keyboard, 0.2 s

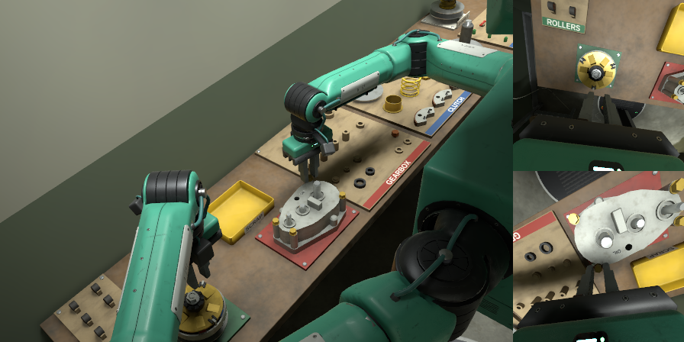R 45 800 856, 0 100 0, -82 0 -57, 19. L -177 706 512, 0 100 0, 66 0 75, 19. Base. Camera 880, -7 67 74, 99 10 0

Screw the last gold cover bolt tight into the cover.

R> d1 s1 q25
